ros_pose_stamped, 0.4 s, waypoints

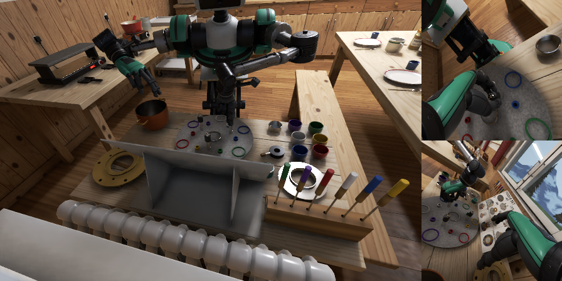R 545 -250 944, 14 21 -97, 55 79 25, 96, tips 15 -12 123, 23 106 124, 6 106 125, -10 40 67, -21 39 60. L 506 45 781, 30 -2 -95, 95 -1 30, 17, tips 22 -31 124, 24 -64 125, 7 -62 125, -10 -43 56, -22 -42 51. Base. Camera 1156 61 1261, -73 -12 -67, -9 99 -7
right_pose: {position: {x: 0.5453, y: -0.2504, z: 0.9442}, orientation: {x: 0.297, y: 0.946, z: 0.123, w: 0.035}}
right_gripper: {position: 0.0960}
right_thumb: {thumb_x: 0.0151, thumb_y: -0.0123, thumb_z: 0.1230}
right_index: {index_x: 0.0233, index_y: 0.1056, index_z: 0.1243}
right_middle: {middle_x: 0.0062, middle_y: 0.1063, middle_z: 0.1253}
right_ring: {ring_x: -0.0100, ring_y: 0.0402, ring_z: 0.0665}
right_little: {little_x: -0.0210, little_y: 0.0387, little_z: 0.0599}
left_pose: {position: {x: 0.5055, y: 0.0453, z: 0.7812}, orientation: {x: 0.702, y: 0.695, z: 0.103, w: 0.114}}
left_gripper: {position: 0.0174}
left_thumb: {thumb_x: 0.0224, thumb_y: -0.0306, thumb_z: 0.1239}
left_index: {index_x: 0.0241, index_y: -0.0642, index_z: 0.1248}
left_middle: {middle_x: 0.0066, middle_y: -0.0618, middle_z: 0.1254}
left_ring: {ring_x: -0.0100, ring_y: -0.0430, ring_z: 0.0561}
left_little: {little_x: -0.0217, little_y: -0.0418, little_z: 0.0509}
base: {forward: 0.0000, left: 0.0000, turn_left: 0.000}

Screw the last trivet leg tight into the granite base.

right_pose: {position: {x: 0.5449, y: -0.2503, z: 0.9443}, orientation: {x: 0.297, y: 0.946, z: 0.123, w: 0.035}}
right_thumb: {thumb_x: 0.0149, thumb_y: -0.0120, thumb_z: 0.1231}
right_index: {index_x: 0.0231, index_y: 0.1056, index_z: 0.1243}
right_middle: {middle_x: 0.0059, middle_y: 0.1063, middle_z: 0.1253}
right_ring: {ring_x: -0.0101, ring_y: 0.0404, ring_z: 0.0664}
right_little: {little_x: -0.0207, little_y: 0.0386, little_z: 0.0600}
left_pose: {position: {x: 0.5046, y: 0.0479, z: 0.7826}, orientation: {x: 0.726, y: 0.670, z: 0.103, w: 0.116}}
left_gripper: {position: 0.0024}
left_thumb: {thumb_x: 0.0164, thumb_y: -0.0656, thumb_z: 0.1079}
left_index: {index_x: 0.0212, index_y: -0.0460, index_z: 0.1178}
left_middle: {middle_x: 0.0056, middle_y: -0.0455, middle_z: 0.1162}
left_ring: {ring_x: -0.0098, ring_y: -0.0433, ring_z: 0.0557}
left_little: {little_x: -0.0210, little_y: -0.0416, little_z: 0.0511}
base: {forward: -0.0001, left: 0.0001, turn_left: 0.000}
